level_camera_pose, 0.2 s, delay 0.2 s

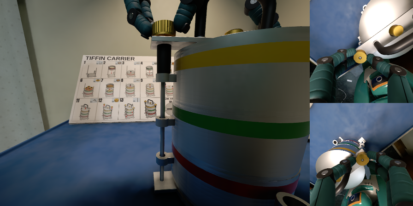R 180 -69 158, -1 100 1, 81 2 -58, 21, tips 0 -19 146, 12 19 147, -12 19 147. L 13 -68 142, 0 100 1, 81 1 -59, 21, tips 0 19 145, 12 -19 147, -12 -19 147. Base. Head 16 11. Camera 153, 0 18 98, 100 0 0
R545483289499600501581502442021t500500500i500500500m500500500 L503483285500600501581501441021t500500500i500500500m500500500 B500500500 E500500

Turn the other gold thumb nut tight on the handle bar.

R545483290500600501561501421003t500510496i500492497m500492497 L503483286500600502561501421003t500484493i500512496m500514495
